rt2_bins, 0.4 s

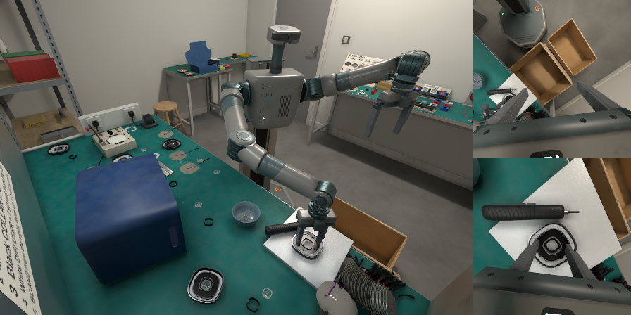R 751 -75 39, 0 0 -100, 19 98 0, 69. L 563 276 392, 0 0 -100, 0 100 0, 128. Base. Camera 1222 -497 825, -80 20 -57, 23 97 2

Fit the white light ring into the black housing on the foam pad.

0 128 127 128 128 128 126 137 128 128 128 128 128 128 0 128 128 128
